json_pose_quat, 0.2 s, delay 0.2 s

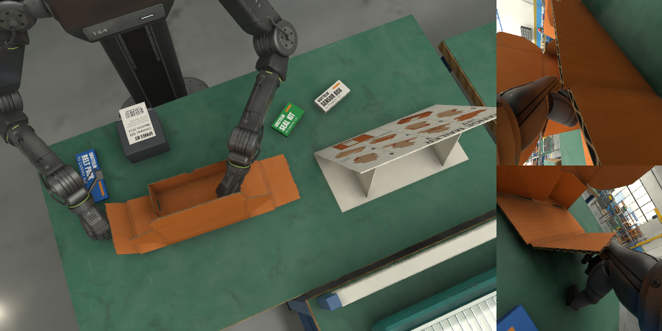R 498 -258 800, 14 -10 -99, 95 31 11, 28, tips 12 11 90, 13 68 92, 5 37 63, -8 34 56, -18 33 51. L 561 97 815, 52 13 -84, -25 97 0, 0, tips 14 -31 104, 17 -40 103, 4 -41 103, -10 -42 100, -23 -47 91. Base. Camera 801 36 1927, -28 12 -95, 38 93 0
{"right": {"position": [0.498, -0.258, 0.800], "rotation": [0.086, 0.589, 0.804, 0.004], "gripper": 0.028, "thumb": [0.012, 0.011, 0.090], "index": [0.013, 0.068, 0.092], "middle": [0.005, 0.037, 0.063], "ring": [-0.008, 0.034, 0.056], "little": [-0.018, 0.033, 0.051]}, "left": {"position": [0.561, 0.097, 0.815], "rotation": [0.280, -0.123, 0.951, 0.035], "gripper": 0.000, "thumb": [0.014, -0.031, 0.104], "index": [0.017, -0.040, 0.103], "middle": [0.004, -0.041, 0.103], "ring": [-0.010, -0.042, 0.100], "little": [-0.023, -0.047, 0.091]}, "base": [0.000, 0.000, 0.000]}

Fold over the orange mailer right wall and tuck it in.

{"right": {"position": [0.499, -0.256, 0.798], "rotation": [0.085, 0.590, 0.803, 0.005], "gripper": 0.029, "thumb": [0.015, 0.010, 0.091], "little": [-0.018, 0.033, 0.050]}, "left": {"position": [0.561, 0.098, 0.799], "rotation": [0.273, -0.121, 0.954, 0.039], "thumb": [0.017, -0.059, 0.089], "index": [0.017, -0.029, 0.097], "middle": [0.004, -0.037, 0.101]}}
